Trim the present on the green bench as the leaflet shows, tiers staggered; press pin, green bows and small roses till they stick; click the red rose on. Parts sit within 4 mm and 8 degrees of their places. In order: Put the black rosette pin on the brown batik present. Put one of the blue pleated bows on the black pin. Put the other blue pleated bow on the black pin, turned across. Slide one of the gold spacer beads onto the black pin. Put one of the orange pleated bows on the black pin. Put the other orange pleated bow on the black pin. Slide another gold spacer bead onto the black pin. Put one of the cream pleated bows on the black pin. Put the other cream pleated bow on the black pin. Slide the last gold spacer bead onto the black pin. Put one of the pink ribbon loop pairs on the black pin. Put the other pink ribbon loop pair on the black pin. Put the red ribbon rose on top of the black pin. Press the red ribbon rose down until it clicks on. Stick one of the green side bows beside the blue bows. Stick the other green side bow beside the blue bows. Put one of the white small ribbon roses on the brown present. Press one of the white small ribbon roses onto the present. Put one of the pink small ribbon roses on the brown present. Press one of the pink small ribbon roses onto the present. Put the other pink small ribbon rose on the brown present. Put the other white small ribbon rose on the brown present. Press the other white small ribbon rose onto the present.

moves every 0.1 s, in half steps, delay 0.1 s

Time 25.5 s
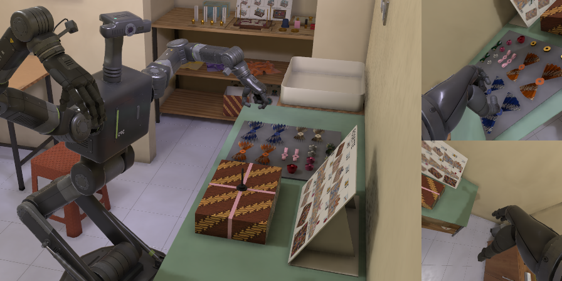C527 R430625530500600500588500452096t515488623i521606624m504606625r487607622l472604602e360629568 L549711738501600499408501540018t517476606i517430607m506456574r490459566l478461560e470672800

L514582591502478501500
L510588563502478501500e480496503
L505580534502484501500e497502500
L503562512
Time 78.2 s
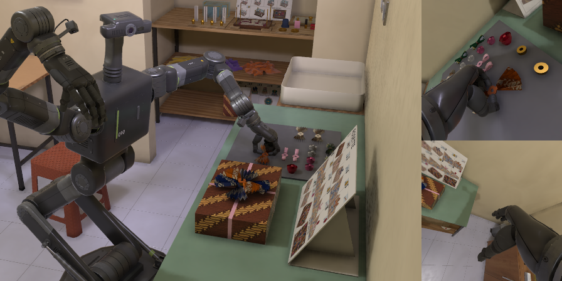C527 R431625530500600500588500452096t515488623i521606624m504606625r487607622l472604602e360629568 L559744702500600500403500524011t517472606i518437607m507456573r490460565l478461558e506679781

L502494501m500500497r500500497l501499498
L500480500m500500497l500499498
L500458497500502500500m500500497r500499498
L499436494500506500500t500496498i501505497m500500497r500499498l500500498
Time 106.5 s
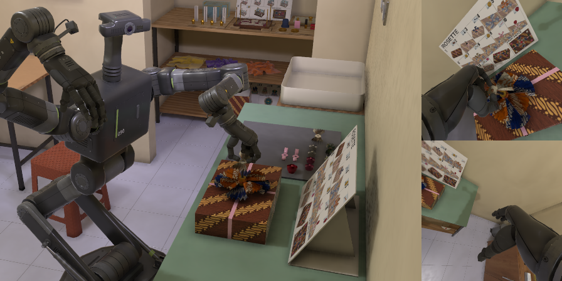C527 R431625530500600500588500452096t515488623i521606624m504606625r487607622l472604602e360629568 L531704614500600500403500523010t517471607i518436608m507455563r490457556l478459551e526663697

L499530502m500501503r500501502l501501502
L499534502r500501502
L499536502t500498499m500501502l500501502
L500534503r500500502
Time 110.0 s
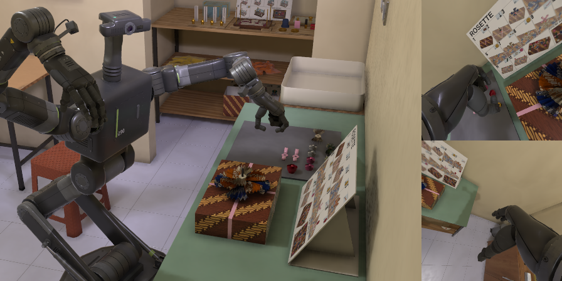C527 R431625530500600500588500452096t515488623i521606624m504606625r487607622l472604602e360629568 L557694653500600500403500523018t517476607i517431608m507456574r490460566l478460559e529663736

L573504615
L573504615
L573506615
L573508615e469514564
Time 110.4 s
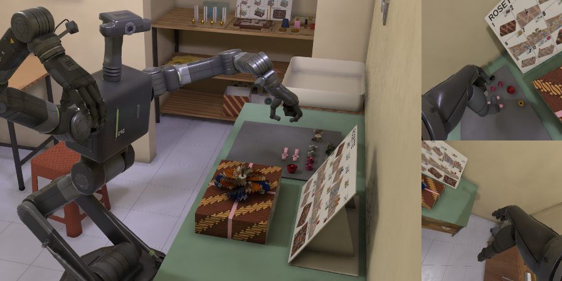C527 R431625530500600500588500452096t515488623i521606624m504606625r487607622l472604602e360629568 L572695675500600500403500523018t517476607i517431608m507456574r490460566l478460559e524667754

L575512617e469512557
L572514614e471510548
L571520611
L571522611
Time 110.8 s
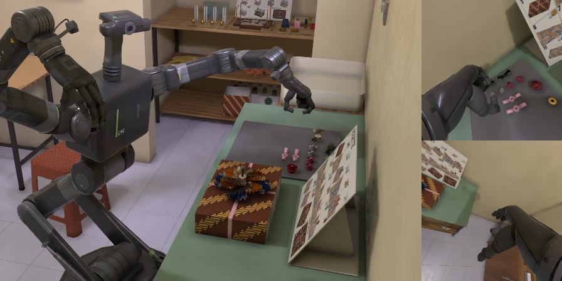C527 R431625530500600500588500452096t515488623i521606624m504606625r487607622l472604602e360629568 L587697698499600500403499523018t517476607i517431608m507456574r490460566l478460559e518670765

L571530611
L572534610
L569544605
L566554602
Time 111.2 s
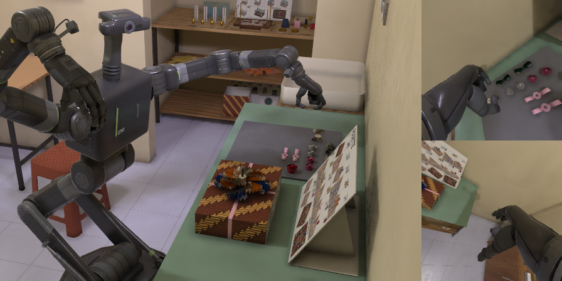C527 R431625530500600500588500452096t515488623i521606624m504606625r487607622l472604602e359629568 L601703720499600500403499523018t517476607i517431608m507456574r490460566l478460559e516673770

L559566595500502500500
L553582585
L542592564e512522484
L529594542
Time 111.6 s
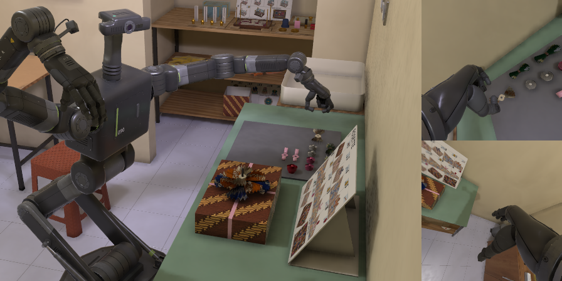C527 R431625530500600500588500452096t515488623i521606624m504606625r487607622l472604602e359629568 L613716739499600500403499524018t517476607i517431608m507456574r490460566l478460559e517677768

L514580521
L505558506500500497500
L499536502
L497516500
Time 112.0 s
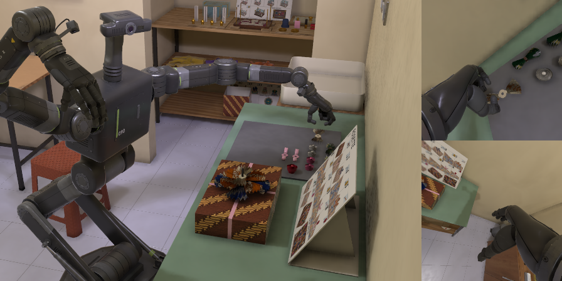C527 R431625530500600500588500452096t515488623i521606624m504606625r487607622l472604602e360629568 L618732745499600500403499524018t517476607i517431608m507456574r490460566l478460559e518682766

hold
hold
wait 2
L500498497
hold
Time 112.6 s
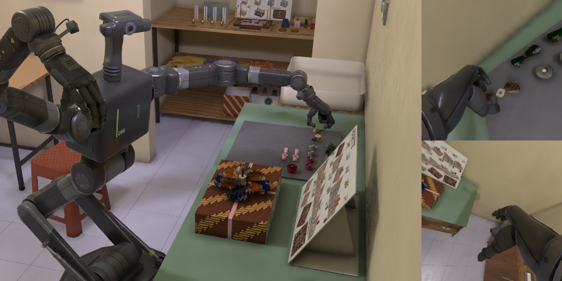C527 R431625530500600500588500452096t515488623i521606624m504606625r487607622l472604602e360629568 L618734745500600500403500524018t517476607i517431608m507456574r490460566l478460559e518683766

hold
L498496499
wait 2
L497514500
L496530499
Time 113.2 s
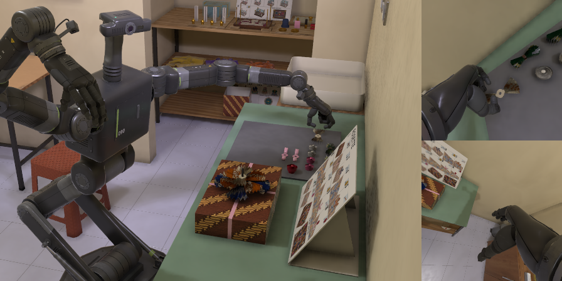C527 R431625530500600500588500452096t515488623i521606624m504606625r487607622l472604602e360629568 L618734745500600500403500524018t517476607i517431608m507456574r490460566l478460559e518682766

L496542499
L498540499
L498530499
L497520500
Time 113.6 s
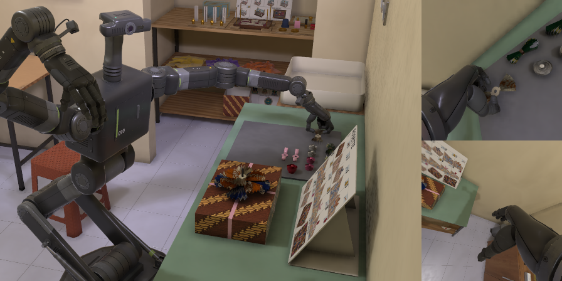C527 R431625530500600500588500452096t515488623i521606624m504606625r487607622l472604602e360629568 L617742744500600500403500524018t517476607i517431608m507456574r490460566l478460559e518685766

L499508502
L499502502
Lt500500499
hold
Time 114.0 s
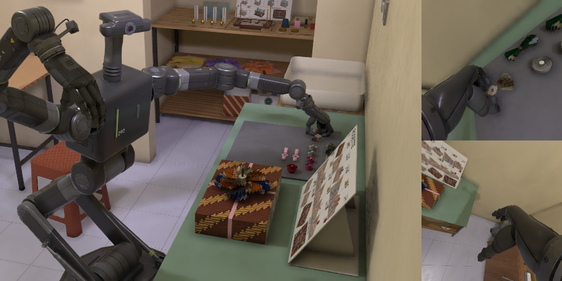C527 R431625530500600500588500452096t515488623i521606624m504606625r487607622l472604602e360629568 L617744744500600500403500524017t517476607i517431608m507456574r490460566l478460559e518686765

hold
Lt500495500i500505500
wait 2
Li500504500
Lt500498500i500504501
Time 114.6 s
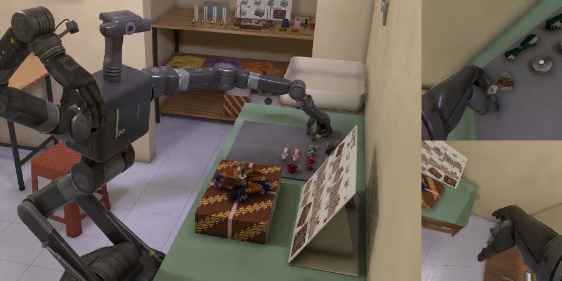C527 R431625530500600500588500452096t515488623i521606624m504606625r487607622l472604602e360629568 L617744744500600500403500524010t517471606i518436607m507456574r490460566l478460559e518686765

Lt500502500i500501500
Lt500499499i500502499m500500498r500500498l501500499
Lm500500497r500500497l501500497
Lt501496499i501504499m500500497r500500497
Lm500500497r500500497l500500498
L500492500m500500497r500500497l500500498
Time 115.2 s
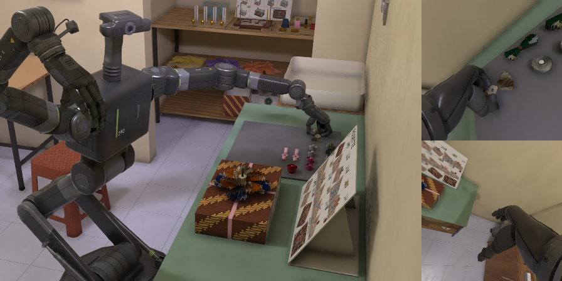C527 R431625530500600500588500452096t515488623i521606624m504606625r487607622l472604602e360629568 L617744745500600500403500524010t517472606i518436607m507456571r490460563l479460557e518686765

L501478498m500500497r500500497l500500498
L498456496500504500500m500500497l500499498
L496434492500508500500t500499499i500503499r500499498
L486418482500516500500r500498499
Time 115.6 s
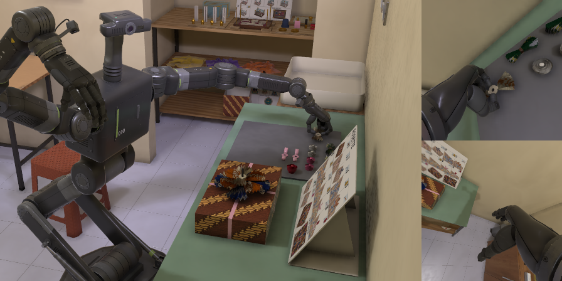C527 R431625530500600500588500452096t515488623i521606624m504606625r487607622l472604602e360629568 L617741744500600500403500525010t518471607i518437608m507456567r490460560l479460554e518685766

L478408466500524500500m500500501
L469408452500528500500r500499501l500500501e492464514
L460414440500528500500e492468514
L453424427500530500500
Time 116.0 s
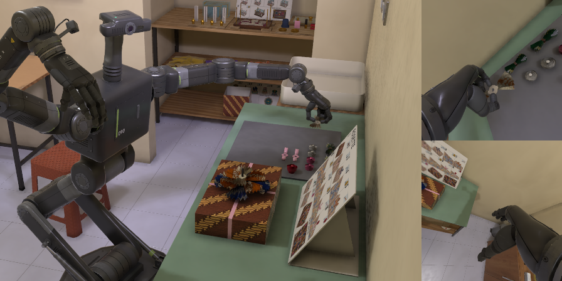C527 R431625530500600500588500452096t515488623i521606624m504606625r487607622l472604602e360629568 L613724739500600500408500538010t518471607i518437608m507456567r490458559l478459554e517680768

L446434419500530500500
L444444415499530502500
L442452411499530502500t500498499i501504498m500500499r500500499l501500499
L441458408499530502500m500499498r500500498
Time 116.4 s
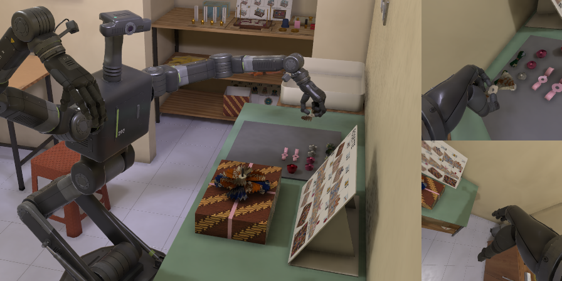C527 R431625530500600500588500452096t515488623i521606624m504606625r487607622l472604602e360629568 L603711723500600500417500556010t518471607i518437608m507456567r490458560l478459555e515676770

L440464407499530502500t499498499l500500498
L440468407499530502500t499497498e511486486
L438472406500530500500t499498498m500500499r499499499
L438476406500530500500t500499499i500503499m500501500r499500500
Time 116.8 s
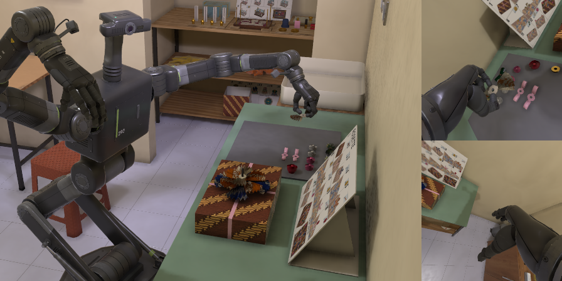C527 R431625530500600500588500452096t515488623i521606624m504606625r487607622l472604602e360629568 L592704705500600500430500572010t517471607i518437608m507455566r490458558l478459553e516675769

L438478406499530502500m500501501r500500501l501500501
L438482406499530502500m500500502
L438484403499530502500m500500502r500500502l501500502
L438486403500530500500e523490457
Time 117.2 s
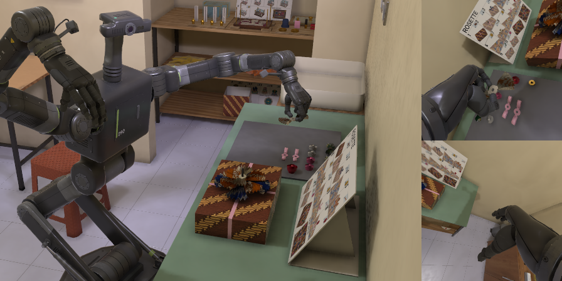C527 R431625530500600500588500452096t515488623i521606624m504606625r487607622l472604602e360629568 L579699686500600500447500585010t517471607i518436608m507456566r490458559l479459553e520673764

L438488406500530500500e522488454
L438488406500530500500e523490450
L435492406499528502500e525494444
L438492406499528502500e524492438
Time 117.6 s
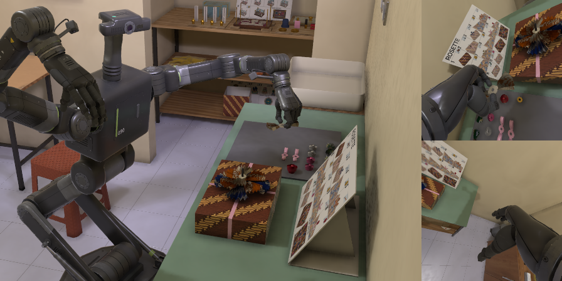C527 R431625530500600500588500452096t515488623i521606624m504606625r487607622l472604602e360629568 L567697667500600501465499594010t517471607i518436608m507456568r490458560l479459555e524671755

L437492405497530500500
L437494405498530499500
L437494405500530500500
L438496406500530500500
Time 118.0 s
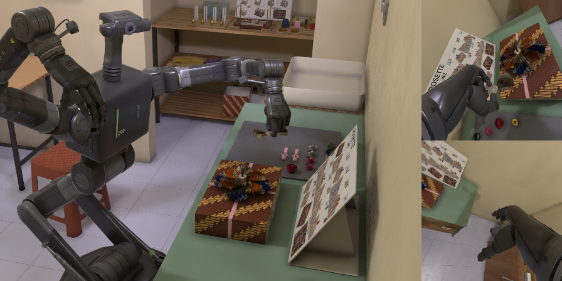C527 R431625530500600500588500452096t515488623i521606624m504606625r487607622l472604602e360629568 L555696648500600500485500599010t517471607i518436608m507456568r490458560l479459555e528670742

L437498405499530502500e511494418
L437498407497528500500
L437498407498530499500
L442504414498528499500
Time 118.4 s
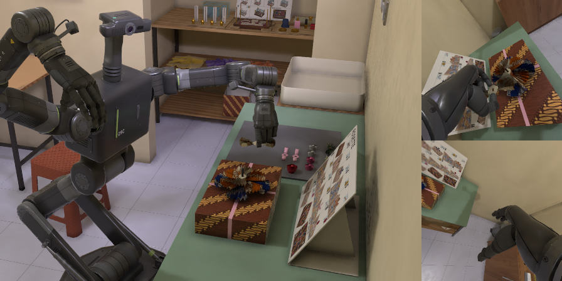C527 R431625530500600500588500452096t515488623i521606624m504606625r487607622l472604602e360629568 L542696629500600500505500600010t517471607i518436608m507456568r490458560l479459555e531669725

L448512426500526500500
L464520448500520500500
L481526476
L494524495e500508497
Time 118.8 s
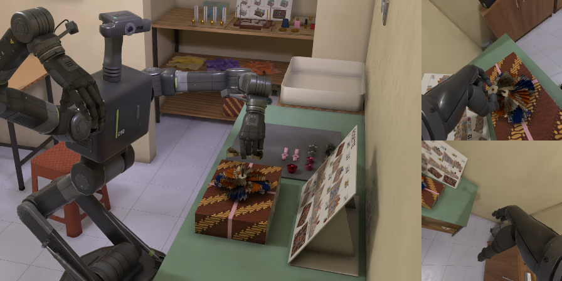C527 R431625530500600500588500452096t515488623i521606624m504606625r487607622l472604602e360629568 L532698613500600501523499597010t517471607i518436608m507456568r490458560l479459555e530671710

L499514504
hold
L499498502
hold
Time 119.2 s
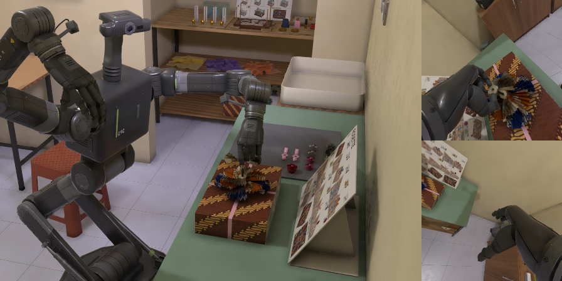C527 R431625530500600500588500452096t515488623i521606624m504606625r487607622l472604602e360629568 L531702613500600500524500597010t517471607i518436608m507456568r490458560l479459555e530672710

L499498502
L500508503
L502518504
L502526504
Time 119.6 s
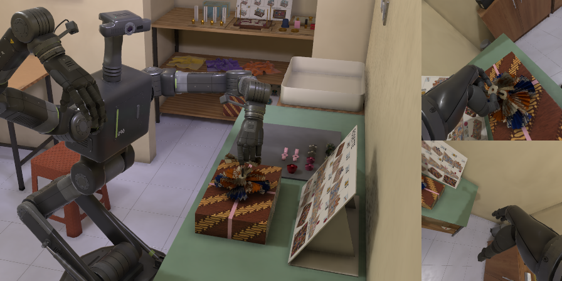C527 R431625530500600500588500452096t515488623i521606624m504606625r487607622l472604602e360629568 L531702612500600500524500597010t517471607i518436608m507456568r490458560l479459555e530672710

L500526503
L499528502
L499528502
L500528503
